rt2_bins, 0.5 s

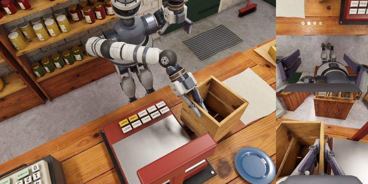R 673 2 207, 77 13 -62, 18 -98 2, 11. L 326 110 278, 0 0 -100, 0 -100 0, 120. Camera 969 -313 886, -58 18 -79, 44 89 -12

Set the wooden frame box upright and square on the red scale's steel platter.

0 112 112 176 128 128 128 255 128 128 128 128 128 128 0
